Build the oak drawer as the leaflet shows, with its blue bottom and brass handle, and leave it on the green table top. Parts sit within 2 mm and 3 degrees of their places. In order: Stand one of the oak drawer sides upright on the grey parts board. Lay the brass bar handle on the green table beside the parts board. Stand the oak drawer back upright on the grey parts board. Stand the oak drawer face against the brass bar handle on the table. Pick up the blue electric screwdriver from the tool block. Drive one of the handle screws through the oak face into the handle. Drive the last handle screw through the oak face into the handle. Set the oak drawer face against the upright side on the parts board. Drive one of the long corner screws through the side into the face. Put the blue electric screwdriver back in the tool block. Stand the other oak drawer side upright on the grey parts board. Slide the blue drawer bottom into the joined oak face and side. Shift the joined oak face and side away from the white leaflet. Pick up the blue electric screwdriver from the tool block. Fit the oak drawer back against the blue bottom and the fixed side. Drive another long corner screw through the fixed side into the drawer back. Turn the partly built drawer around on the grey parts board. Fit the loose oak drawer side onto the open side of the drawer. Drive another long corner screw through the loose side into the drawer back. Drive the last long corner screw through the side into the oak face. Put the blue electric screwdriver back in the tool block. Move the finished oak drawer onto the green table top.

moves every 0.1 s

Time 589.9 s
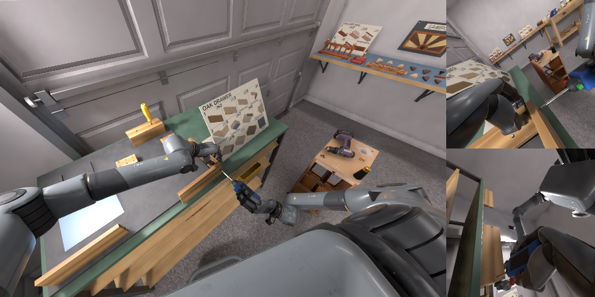C549 R517650323431493572447437443036t507520622i525568624m506576625r486568622e603590288 L486640355518598507425518436011t517466623i525437625m506438625r486438620e397577276

hold
Rr500499500
hold
R498499502 L499502498500500500500
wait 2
R497499502
hold
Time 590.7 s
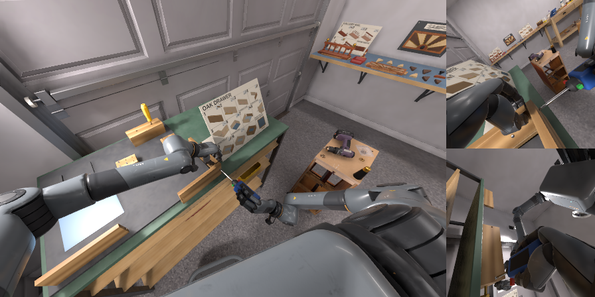C549 R517650323431493572447437443036t506520622i525568624m506576625r486568622e603590288 L486640355518598507425518436011t517466623i525437625m506438625r486438620e397577276

Rt513545482r500497499
hold
hold
Rr500495499
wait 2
